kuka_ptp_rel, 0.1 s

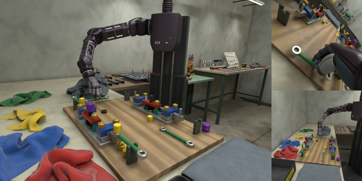R joints 71 59 -108 83 126 -31 -70, 471 -246 47, 0 -1 -100, 42 91 0, 7, tips 12 29 104, 20 49 105, 5 49 105, -8 34 49, -18 33 44. Torso joints 739. Base. Camera 1180 297 319, -89 -39 -25, -41 91 3

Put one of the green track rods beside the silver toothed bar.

PTP_REL {A1 0.76, A2 -0.52, A3 0.46, A4 1.78, A5 -0.80, A6 -4.21, A7 -3.78}
GRIP(0.0)
